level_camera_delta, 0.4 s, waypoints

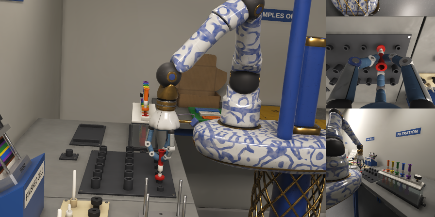R 27 427 1295, -1 100 0, -45 0 -89, 8, tips 0 -11 144, 11 7 144, -11 7 145. Base. Camera 512, 2 21 98, 100 -7 0

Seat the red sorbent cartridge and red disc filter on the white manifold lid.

R501513501500500500532t500532475i462478461m538477461 B500500500
